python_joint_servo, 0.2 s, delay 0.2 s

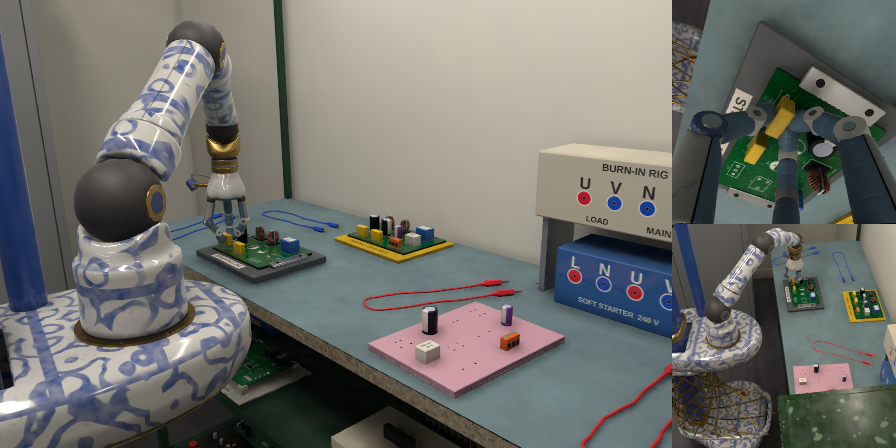R joints -45 50 17 77 -13 57 56, 375 455 52, -4 -1 -100, 99 13 -4, 7, tips 0 -15 146, 5 8 142, -5 8 142. Torso joints 508. Base. Camera -96 -794 444, 50 82 -27, 85 -53 -3
arm.servo_j([-0.779, 0.870, 0.289, 1.346, -0.234, 0.990, 0.970])
arm.gripper.move(0.007)
arm.move_thumb(0.000, -0.015, 0.146)
arm.move_index(0.005, 0.008, 0.142)
arm.move_middle(-0.005, 0.008, 0.142)
torso.move(0.508)
base.move(0.000, 0.000, 0.000)

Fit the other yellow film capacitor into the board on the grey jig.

arm.servo_j([-0.779, 0.888, 0.287, 1.342, -0.234, 0.984, 0.968])
arm.gripper.move(0.006)
arm.move_thumb(0.000, 0.006, 0.133)
arm.move_index(-0.012, -0.006, 0.128)
arm.move_middle(0.012, -0.006, 0.128)
